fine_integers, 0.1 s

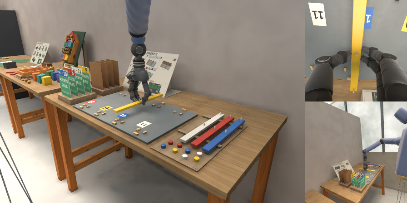R 768 -266 63, 0 -1 -100, -8 100 -1, 24, tips 0 -23 176, 15 23 178, -15 23 178. Base. Camera 112 -1090 444, 63 70 -35, 74 -67 -1
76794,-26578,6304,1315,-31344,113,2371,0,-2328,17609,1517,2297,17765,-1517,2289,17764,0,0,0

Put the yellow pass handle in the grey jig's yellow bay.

75578,-21262,6257,1318,-31332,45,873,0,-1564,17376,1517,1719,17611,-1517,1711,17609,-19,16,0
